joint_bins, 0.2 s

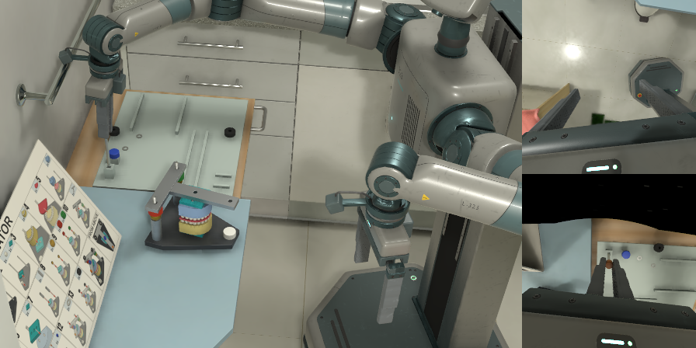R joints 99 21 -94 59 -87 91 -121, 787 -184 130, 8 -3 -100, -36 -93 0, 14. L joints 18 114 1 123 120 -93 30, 355 487 254, 0 0 -100, 0 -100 0, 128. Torso joints 607. Base. Camera 757 1380 1319, -16 -74 -65, -98 19 3

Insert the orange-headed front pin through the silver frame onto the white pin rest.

139 125 132 130 133 140 133 1 128 128 128 128 128 128 128 255 128 128 128 128
